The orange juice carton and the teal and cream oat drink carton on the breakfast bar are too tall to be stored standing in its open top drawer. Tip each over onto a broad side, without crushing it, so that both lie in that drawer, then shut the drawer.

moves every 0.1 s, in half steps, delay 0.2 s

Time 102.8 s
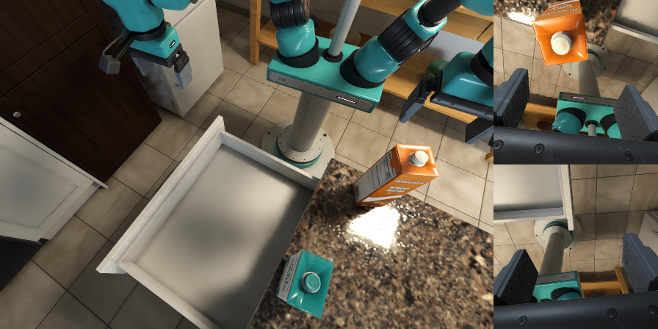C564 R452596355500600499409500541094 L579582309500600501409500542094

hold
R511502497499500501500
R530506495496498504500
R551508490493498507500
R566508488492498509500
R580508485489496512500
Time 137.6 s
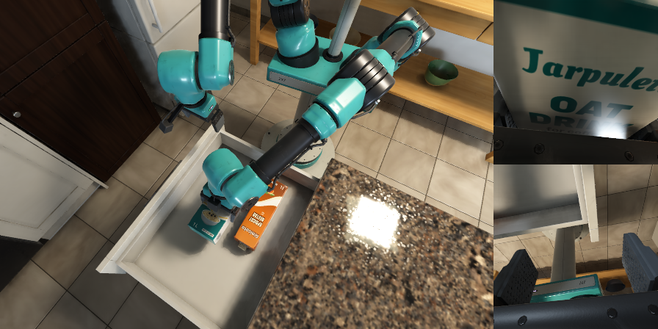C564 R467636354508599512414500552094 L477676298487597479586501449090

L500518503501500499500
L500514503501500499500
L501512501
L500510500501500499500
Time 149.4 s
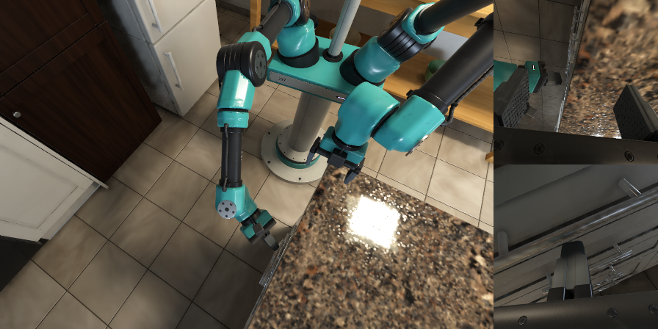C564 R519685269561537430425500434000 L550638313489598481586500449094

R510500493
R511500494
R511500494
R514500494
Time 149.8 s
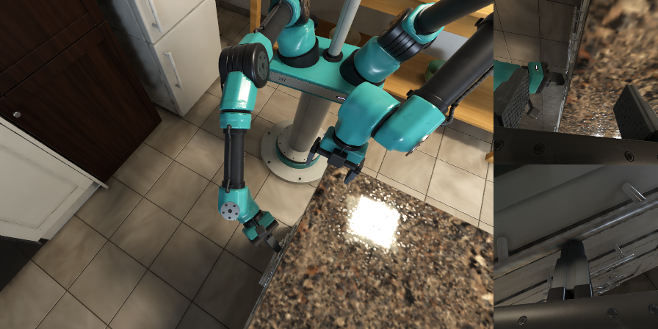C564 R521685268561537430425500434000 L550638313489598481586500449094

R517500491 L500500500
R500500500
hold
L500500500
R503502500
L500500500
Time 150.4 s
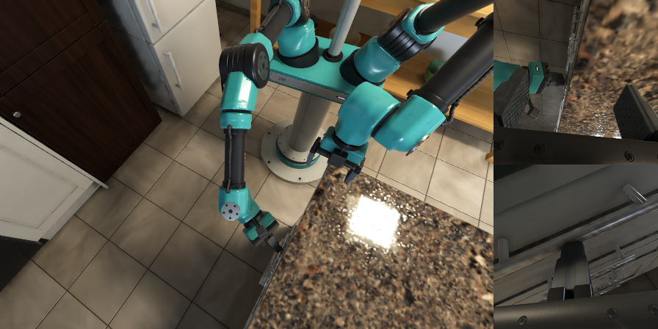C564 R521685268562537431425500434000 L550638313489598481586500449094

hold
R495500506501500501500
R476500516
R456494527500500500540
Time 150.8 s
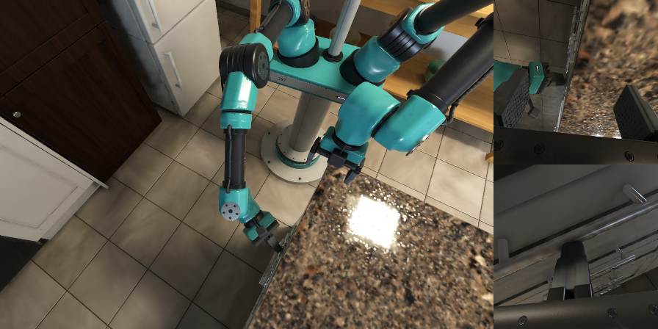C564 R521685268561537430425500434000 L550638313489598481586500449094

R439488536500500500540
R435476538500500500540
R435468538500500500540
R442460536500500500540
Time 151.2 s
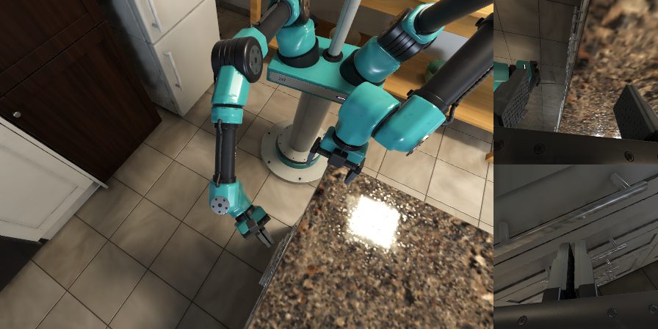C564 R513684273561537430425500434008 L550638313489598481586500449094

R447454533500500500540
R458454524500498500540
R472464515500500500540
R486478509500500500540
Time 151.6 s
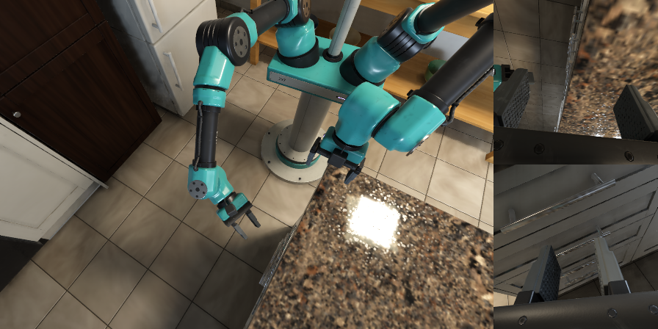C564 R500675281561537430425500434044 L550638313489598481586500449094

hold
hold
R500500500
hold
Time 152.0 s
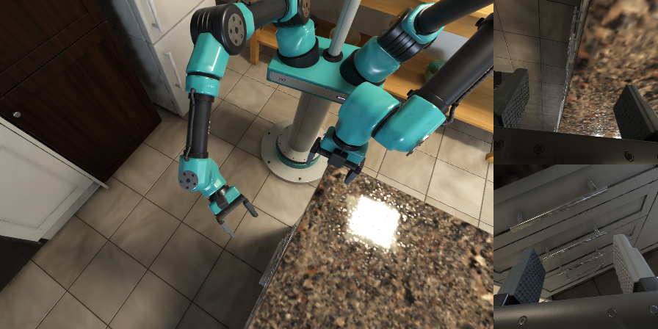C564 R496670283561537430425500434080 L550638313489598481586500449094

hold
hold
hold
hold
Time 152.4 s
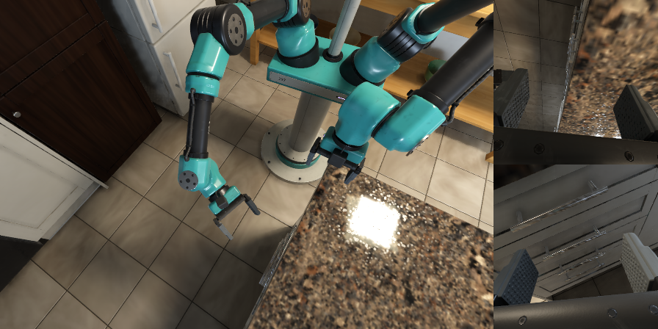C564 R496670283561537430425500434093 L550638313489598481586500449094

hold
hold
hold
hold
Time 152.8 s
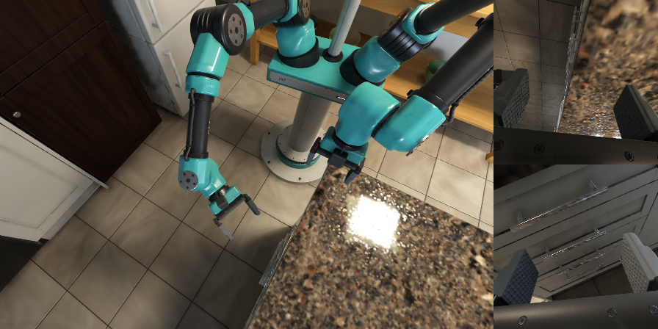C564 R496670283561537430425500434093 L550638313489598481586500449094

hold
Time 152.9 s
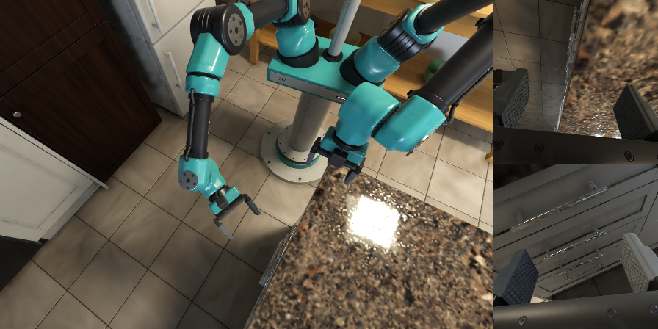C564 R496670283561537430425500434093 L550638313489598481586500449094

hold
hold
hold
hold
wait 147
done
